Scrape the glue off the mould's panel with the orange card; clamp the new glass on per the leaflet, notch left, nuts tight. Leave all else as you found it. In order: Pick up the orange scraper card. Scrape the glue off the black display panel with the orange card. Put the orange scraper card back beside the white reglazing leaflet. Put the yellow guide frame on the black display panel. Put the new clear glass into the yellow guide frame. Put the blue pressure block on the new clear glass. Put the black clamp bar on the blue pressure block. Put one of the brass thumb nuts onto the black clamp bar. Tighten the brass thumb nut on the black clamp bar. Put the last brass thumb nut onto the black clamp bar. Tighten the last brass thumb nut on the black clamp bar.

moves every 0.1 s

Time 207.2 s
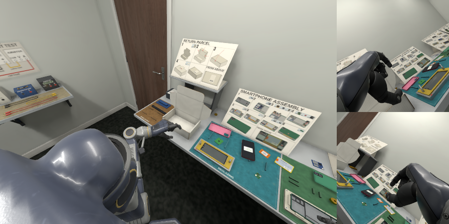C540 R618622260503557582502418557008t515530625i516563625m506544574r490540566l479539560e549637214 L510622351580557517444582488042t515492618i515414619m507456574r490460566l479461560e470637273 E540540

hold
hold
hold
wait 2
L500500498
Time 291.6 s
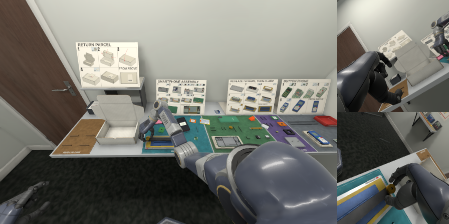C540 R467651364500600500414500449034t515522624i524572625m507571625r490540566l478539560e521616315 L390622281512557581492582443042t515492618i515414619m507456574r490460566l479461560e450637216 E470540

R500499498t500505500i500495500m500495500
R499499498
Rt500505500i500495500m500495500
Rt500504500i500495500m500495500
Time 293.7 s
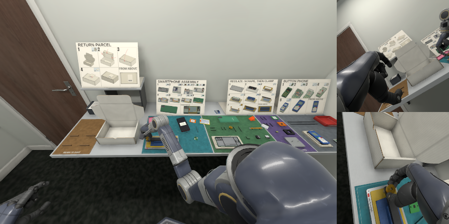C540 R466651364500600499431501573016t513531624i524562625m508562625r490542557l478542551e524632289 L390622281512557581492582443042t515492618i515414619m507456574r490460566l479461560e450637216 E470540

R500500499501554500500t507536483r499501499
R500500499500554499500
R500500499500554499500
R500499499500550499500
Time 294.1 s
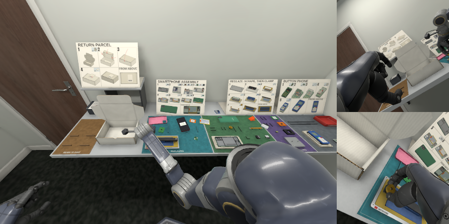C540 R466651365499600500506500600016t514531624i524562625m508562625r490542556l478542551e517631287 L390622281512557581492582443042t515492618i515414619m507456574r490460566l479461560e450637216 E470540

R500499499500531499500
R500499499500511499500
hold
hold
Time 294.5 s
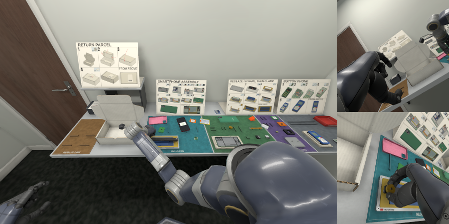C540 R467651364500600500533500594016t514531624i524562625m508562625r490542556l478542551e512628288 L390622281512557581492582443042t515492618i515414619m507456574r490460566l479461560e450637216 E470540

Rt506528489i498486495m498486494r500501500
R501499500t502510497i499495498m499495498r500501500
Rt500499500i500501500m500501500r500499500
Rt500498500i500502500m501502500r500499500
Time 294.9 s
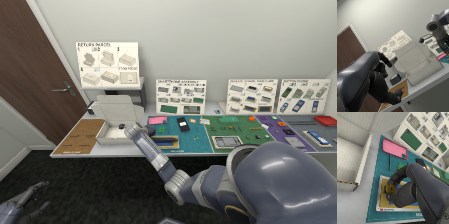C540 R467651364500600500533500595019t514529624i524563625m507563626r490543556l478542551e512628288 L390622281512557581492582443042t515492618i515414619m507456574r490460566l479461560e450637216 E470540

Rt500498500i500503500m501503500
Rt500497500i500504500m500504500
Rt500493500i500507500m499508500r500500503l500498504
Rt501495500m499506500r500499503l500499503
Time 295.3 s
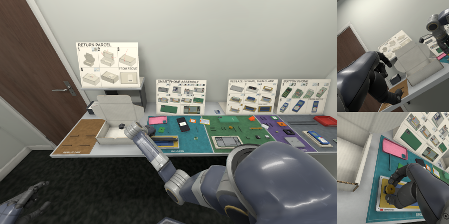C540 R467651365500600500533500594028t514525624i524568625m508568626r490542557l478541552e512628288 L390622281512557581492582443042t515492618i515414619m507456574r490460566l479461560e450637216 E470540

Rm499503500r500499507l501498506
Rr500499505l501500503
Rl500500503
Rr500500502l500500502
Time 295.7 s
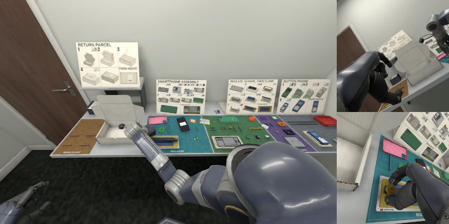C540 R467651365500600500533500594034t515522624i524571625m507571626r490540563l478540557e512628288 L390622281512557581492582443042t515492618i515414619m507456574r490460566l479461560e450637216 E470540

R501500500500497500500r500500502l501499503
R501500500500478500500r500500502l501500501
R501500499500457500500l500500501
R502499499500448501500
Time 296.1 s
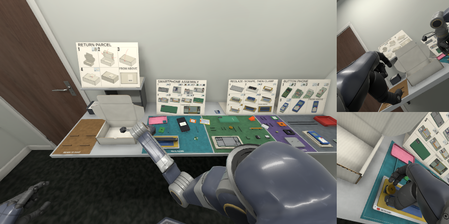C540 R467651364501600499501501600035t515522624i524572625m507571626r490540566l479539559e517631287 L390622281512557581492582443042t515492618i515414619m507456574r490460566l479461560e450637216 E470540

R502498500500446501500
R501498500500446501500
R500499500501450501500
R500499500501469501500
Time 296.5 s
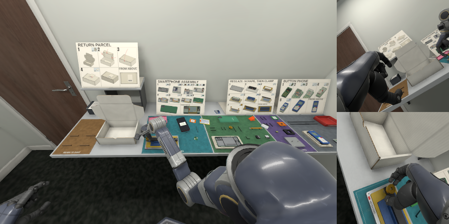C540 R466651365501600500430501571035t515522624i524572625m507571626r490540566l478539560e523632289 L390622281512557581492582443042t515492618i515414619m507456574r490460566l479461560e450637216 E470540

R501499500500488501500
hold
hold
Rt500504500i500496500m500495500
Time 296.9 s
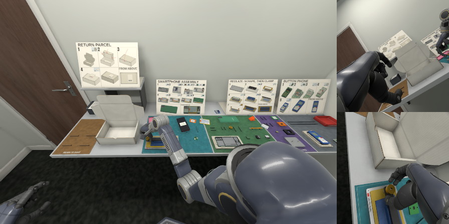C540 R466651365500600500422500563035t515522624i524572625m507571626r490540566l478539560e524632290 L390622281512557581492582443042t515492618i515414619m507456574r490460566l479461560e450637216 E470540

Rt500505500i500495500m500494500
Rt500505500i500495500m500494500
R501499499t500504500i499495500m500494500
Rt500504500i499495500m500494500
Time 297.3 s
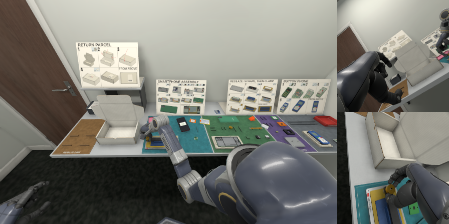C540 R466651365500600500422500563022t515527624i524565625m507564626r490540566l478539560e524632290 L390622281512557581492582443042t515492618i515414619m507456574r490460566l479461560e450637216 E470540

Rt500504500i500495500m500499500
Rt500501500i500499500m500498499
R501500499t501514496i499494498m499491496r500500499l501500499
Rt503527490i498488495m499485493r500500497l501500497
Rt503531487i498485494m499483492
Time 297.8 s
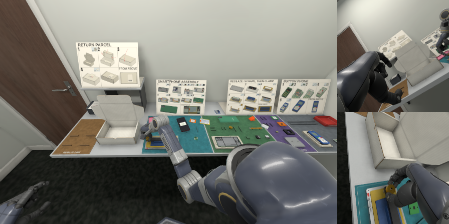C540 R467651364500600500422500563017t515530624i524562625m506562625r490540564l479539558e524632290 L390622281512557581492582443042t515492618i515414619m507456574r490460566l479461560e450637216 E470540

Rm499483492r500500497l501500497
Rt503530487i497485495m499482492r500500497
Rl500500498
Rr500500497l500500498
hold
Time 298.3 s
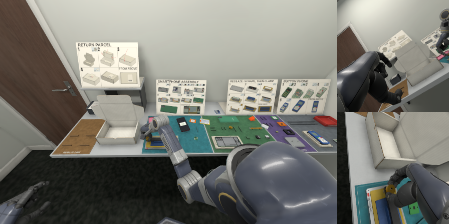C540 R466651364500600500423500563016t516530624i523561625m507562626r490540560l479539554e524632290 L390622281512557581492582443042t515492618i515414619m507456574r490460566l479461560e450637216 E470540

Rt502525491i498488496m498485494r500501497l500501498
Rl500501498
hold
Rr500501499l500501499
hold
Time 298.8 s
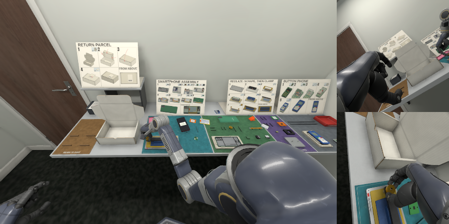C540 R466651365500600500422500563016t515530624i523562625m505561626r490542557l478541552e524632290 L390622281512557581492582443042t515492618i515414619m507456574r490460566l479461560e450637216 E470540

Rt502527489i498487495r499501499l500501499
R501499499500504500500
R501500499500523500500t502528489i498486495m500485493r500501499
R501500499500543500500t502529489
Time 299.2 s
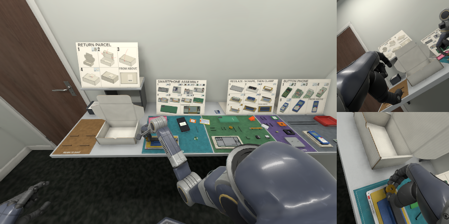C540 R466651364500600500440500580015t514531624i524561625m505561626r490542556l478542551e524632288 L390622281512557581492582443042t515492618i515414619m507456574r490460566l479461560e450637216 E470540

R501500499500552500500t503531487i497485494m500484492
R501499500500554499500t505533485i497483493m500482491
R501499500500554499500t506534484
R502499500501551500500t507534484i496483493
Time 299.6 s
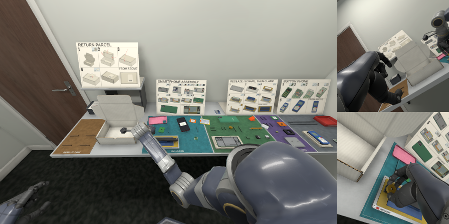C540 R466651364500600500515500599013t511532623i525560625m503560625r490543556l478542551e517631287 L390622281512557581492582443042t515492618i515414619m507456574r490460566l479461560e450637216 E470540

R502498500501532500500m502482491
hold
R503499500500502500500
Rt511534484
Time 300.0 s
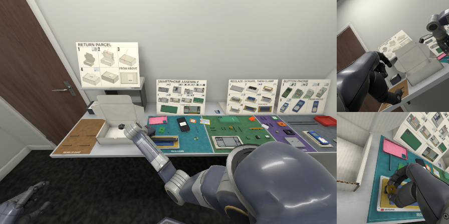C540 R466651364500600501533499594014t510532623i524561625m504561626r490543556l478542551e512628288 L390622281512557581492582443042t515492618i515414619m507456574r490460566l479461560e450637216 E470540

hold
Rt508526490i497486495m501486493
R503499500t502509498i499495499m501495498
R504499500t499499500i500501500m500501500
Rt499498500i500502500m499502500
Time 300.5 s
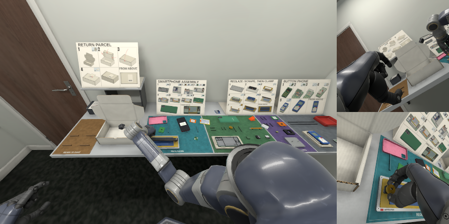C540 R467651364500600501533499594018t510529624i525563625m505562626r490543556l478542551e512628288 L390622281512557581492582443042t515492618i515414619m507456574r490460566l479461560e450637216 E470540

R503499500499497500500t500498500i499503500m499503500
R502499500499477500500t500497499i499503499m499504500
R501500500500457501500t502492500i500509500m501508500r500500503l500498504
R502500500500448501500t504493500i500508500r500499504l500499503
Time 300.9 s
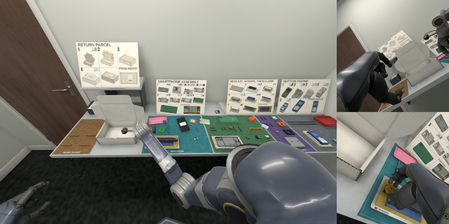C540 R467651365500600499491501600031t511523624i524570625m504569626r490542558l478540553e517631287 L390622281512557581492582443042t515492618i515414619m507456574r490460566l479461560e450637216 E470540

R501499499500446501500t504497501i500503501m502504500r500498507l501498506
R500499500500445501500r500499504l501499504
R500499500501449501500i500499500r500501503l500500503
R500497500501468502500r500500502l500500502
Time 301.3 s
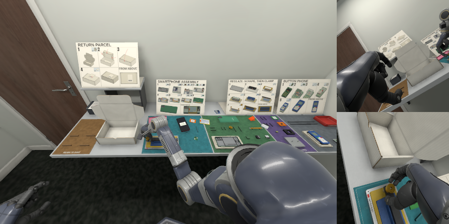C540 R467651365501600500426501567034t514522624i524571626m506571626r490542563l478539558e524632289 L390622281512557581492582443042t515492618i515414619m507456574r490460566l479461560e450637216 E470540

R501498500501488501500
hold
Rr500499501l500500501
R500499499t501505500i500495500m500495500r500499502
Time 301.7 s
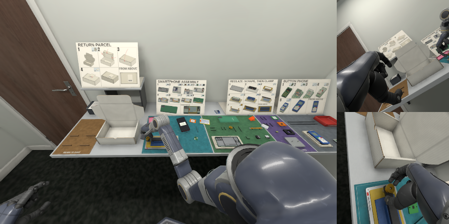C540 R467651365500600500423500563033t514522624i524571625m506571626r490540565l478539559e524632290 L390622281512557581492582443042t515492618i515414619m507456574r490460566l479461560e450637216 E470540

R499500499t501506500m500494500
R499500498t500505500i500495500m500494500
Rt500505500i500494500m500494500
Rt500505500i500495500m500494500
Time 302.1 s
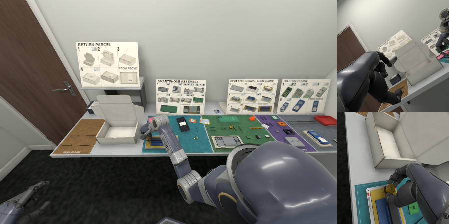C540 R467651364500600501423500563020t515528625i524564626m506564626r490540566l478539560e524632289 L390622281512557581492582443042t515492618i515414619m507456574r490460566l479461560e450637216 E470540

Rt500500499i500494500m500499499
Rt501508498i499496499m500495498r500500499
Rt502522492i498490496m500488494r500500497l501500498
Rt504533487i497485494m499483492
Rt503527490i498488495m499486493r500500497l501501497
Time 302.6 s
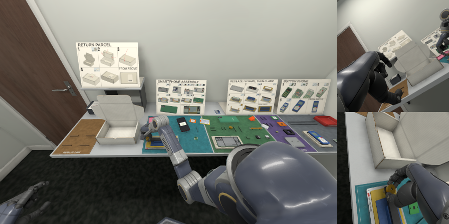C540 R467651364500600500423500563016t516531624i524561625m505562625r490540564l479539558e524632289 L390622281512557581492582443042t515492618i515414619m507456574r490460566l479461560e450637216 E470540

Rt502525491m500486494r500500497
Rr500500497l501500498
Rr500500497l500500498
R500499499500504500500
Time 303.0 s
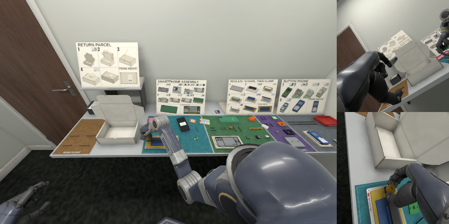C540 R467651364500600500423500564016t516530624i524561625m507562625r491540560l479540555e524632289 L390622281512557581492582443042t515492618i515414619m507456574r490460566l479461560e450637216 E470540

R500499499499523500500r500500497l500500498
R501499499499543500500
R501499499500552500500r499501498l500501498
R501499499501554500500t508526490m498483492l500501498
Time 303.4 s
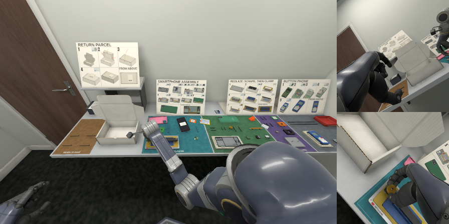C540 R466651364500600499475501597014t508532623i525560624m507564626r490540557l479541552e522632286 L390622281512557581492582443042t515492618i515414619m507456574r490460566l479461560e450637216 E470540

R502499500501554500500t511529488i497488496m498481491
R503499500500551500500t514532486i496486495m499479490r500502499l500501499
R503498500500533499500t515533485i496486494m500478489
R504499500500513499500t518533485m499476488
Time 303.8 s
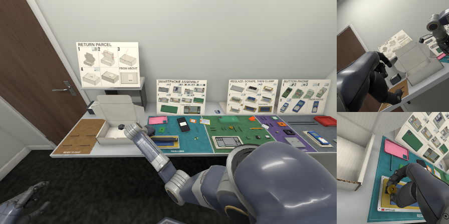C540 R467651364501600500533499595013t505533622i525559624m510564626r490542556l478542551e512628288 L390622281512557581492582443042t515492618i515414619m507456574r490460566l479461560e451637216 E470540

Rt520533485m496476487r500501499
Rt521534484i496486494
R503499498t516526490i497490496m503480490
Rt506510498i499497499m502492497
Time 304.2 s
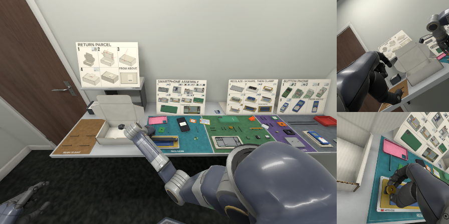C540 R466651364500600501532499595015t506532623i524560624m504566627r490543556l478542551e512628288 L390622281512557581492582443042t515492618i515414619m507456574r490460566l479461560e450637216 E470540

Rt499499500i501500500m501501500r500499500
Rt499498500i500501500m499502500
Rt499497500i500502500m499503500
Rt500496500i500503500m499504500
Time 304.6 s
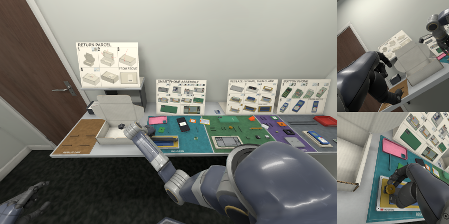C540 R466651364500600500533500594021t505530623i525563625m503569627r490542556l478542551e512628288 L390622281512557581492582443042t515492618i515414619m507456574r490460566l479461560e450637216 E470540

Rt504488501i500512500m501509499r500498503l501498502
Rt507490501i500514500m502506499r500499506l501497503
Rt508493501i499508500m502503499r500499504l500498505
Rm502500499r500500502
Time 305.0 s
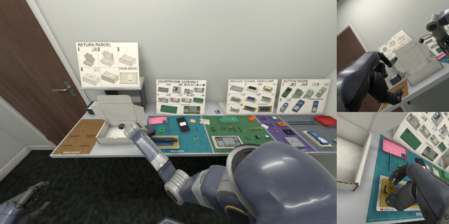C540 R466651364500600500533500594041t512519624i525575625m505575626r490540561l478539555e511628288 L390622281512557581492582443042t515492618i515414619m507456574r490460566l479461560e450637216 E470540

Rt503500500i499499500r500501504l500500503
Rt502500500
Rl501500502
Rr500500502
Rl500500502
R501498499r500499501
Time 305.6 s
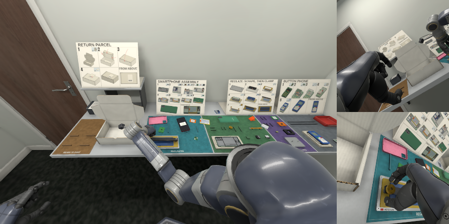C540 R466651364500600500533500594041t515519624i524575625m506575625r490541566l479539559e511628288 L390622281512557581492582443042t515492618i515414619m507456574r490460566l479461560e450637216 E470540

R501496499
R501489500
R501482500
R501476499
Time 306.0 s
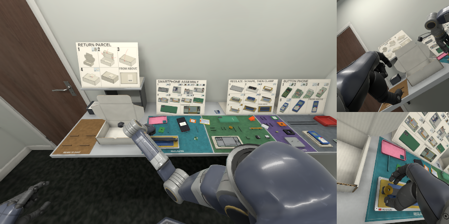C540 R466647364500600500533500594041t515519624i524575625m506575625r490540566l478539560e510627289 L390622281512557581492582443042t515492618i515414619m507456574r490460566l479461560e450637216 E470540

R501473499
R501476499
R501481500
R501490500
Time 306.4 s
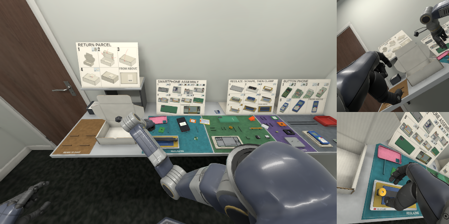C540 R466637364500600500533500594041t515519624i524575625m506575625r490540566l478539560e507625292 L390622281512557581492582443042t515492618i515414619m507456574r490460566l479461560e450637216 E470540

hold
hold
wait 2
R516501502500498500500
R532502506500497500500
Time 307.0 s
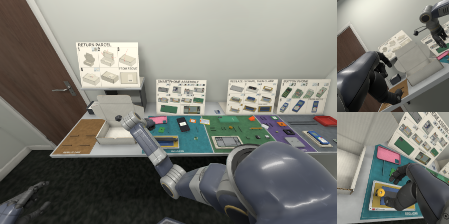C540 R469636365501600500532500595041t515519624i524575625m506575625r490540566l478539560e509625292 L390622281512557581492582443042t515492618i515414619m507456574r490460566l479461560e450637216 E470540

R543503509500496501500
R549504510500495500500
R551504510500495500500
R550504510500495500500
